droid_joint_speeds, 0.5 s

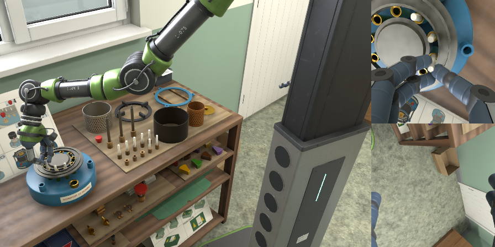R joints -2 -52 139 0 -94 -2, 212 -215 226, 55 3 -84, 84 5 55, 126, tips 0 -75 146, 12 74 147, -12 74 147. L joints 58 32 48 -36 -77 -97, 327 728 146, 2 -10 -100, -71 70 -8, 0, tips 0 7 145, 12 -10 147, -12 -4 144. Torso joints 806. Base. Camera -645 700 909, 73 -38 -57, -43 -90 3

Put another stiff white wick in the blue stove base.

[0.00, 0.00, 0.00, 0.00, 0.00, 0.00, 0.00, 0.000, 0.000, 0.000, 0.000, 0.000, 0.000, 0.000, 0.000, 0.000, 0.00, 0.05, -0.16, -0.02, 0.09, 0.07, 1.00, 0.000, 0.008, 0.003, 0.000, -0.008, 0.004, 0.000, -0.007, 0.004, 0.000, 0.000, 0.000, 0.000]
